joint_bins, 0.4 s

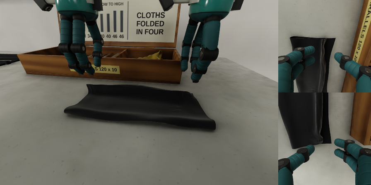R joints 121 51 -98 109 103 -69 79, 444 -67 73, 2 1 -100, 100 0 2, 39, tips 0 -29 145, 12 27 146, -12 27 147. L joints 128 64 -111 114 -72 64 67, 441 159 76, -1 0 -100, 100 1 -1, 38, tips 0 28 145, 12 -27 147, -12 -27 146. Torso joints 440. Base. Head 8 30. Camera 194 13 153, 86 12 -50, 14 -99 0

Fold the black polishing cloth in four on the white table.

127 139 131 135 128 125 103 79 128 128 128 128 128 128 128 128 128 127 130 131 131 127 130 109 78 128 128 128 128 128 128 128 128 128 128 128 128 128 128 128
